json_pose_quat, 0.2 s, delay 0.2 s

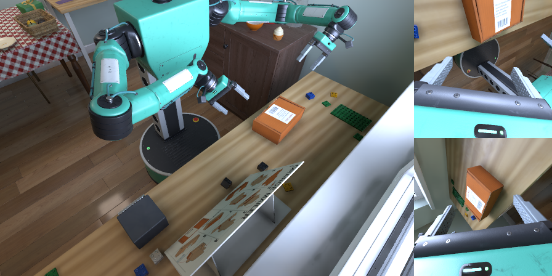R 454 33 174, 58 48 -66, -50 -43 -75, 110. L 503 426 218, -16 -56 -81, -24 -78 58, 110. Base. Camera 921 -489 804, -50 40 -77, 64 77 -2
{"right": {"position": [0.454, 0.033, 0.174], "rotation": [0.373, -0.828, 0.380, -0.177], "gripper": 0.110}, "left": {"position": [0.503, 0.426, 0.218], "rotation": [0.303, 0.941, -0.143, -0.040], "gripper": 0.110}, "base": [0.000, 0.000, 0.000]}

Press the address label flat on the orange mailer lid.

{"done": true}
